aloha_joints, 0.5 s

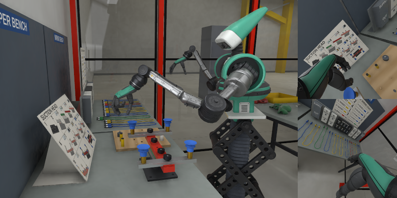R joints 18 55 38 114 64 -111 0, 377 -481 304, 0 -1 -100, 100 0 0, 96, tips 15 -12 123, 21 106 124, 4 106 125, -13 107 122, -28 104 102. L joints 47 49 -22 93 42 -84 25, 584 370 188, 1 1 -100, -99 -17 -1, 27, tips 15 -26 124, 23 -68 125, 6 -68 125, -10 -40 66, -21 -39 60. Torso joints 309. Base. Camera 279 1348 463, 18 -96 -20, -98 -18 1
[0.829, 0.858, -0.379, 1.621, 0.739, -1.465, 0.430, 0.29, 0.015, -0.026, 0.124, 0.023, -0.068, 0.125, 0.006, -0.068, 0.125, -0.010, -0.040, 0.066, -0.021, -0.039, 0.060, 0.312, 0.967, 0.667, 1.986, 1.110, -1.940, 0.004, 1.00, 0.015, -0.012, 0.123, 0.021, 0.106, 0.124, 0.004, 0.106, 0.125, -0.013, 0.107, 0.122, -0.028, 0.104, 0.102, 0.309, 0.000, 0.000, 0.000]

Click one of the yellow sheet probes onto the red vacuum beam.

[0.776, 0.684, -0.502, 1.511, 0.378, -1.464, 0.857, 0.29, 0.015, -0.025, 0.124, 0.024, -0.067, 0.126, 0.006, -0.068, 0.125, -0.010, -0.040, 0.066, -0.021, -0.039, 0.060, 0.312, 0.966, 0.667, 1.985, 1.110, -1.940, 0.004, 1.00, 0.015, -0.012, 0.123, 0.021, 0.106, 0.124, 0.004, 0.106, 0.125, -0.013, 0.107, 0.122, -0.028, 0.104, 0.102, 0.309, 0.000, 0.000, 0.000]
